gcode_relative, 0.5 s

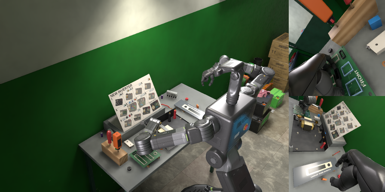R 367 -351 273, 0 0 -100, 71 71 0, 19, tips 15 23 124, 15 71 125, 6 43 74, -10 40 66, -22 39 60. L 361 319 28, -17 0 -98, -2 -100 0, 17, tips 17 -24 107, 18 -69 108, 6 -43 64, -10 -41 58, -21 -41 52. Base. Camera -527 1189 1375, 58 -57 -57, -70 -71 -1

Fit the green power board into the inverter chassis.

T1 G91 G1 X0.0 Y0.0 Z0.0 A0.0 B0.0 C0.0 S19.5
T2 G91 G1 X0.7 Y-5.1 Z94.8 A0.0 B-0.3 C-4.5 S1.9
T2 M100 (middle) 0.0 -0.5 -1.6
T2 M100 (ring) -0.6 -2.4 -2.1
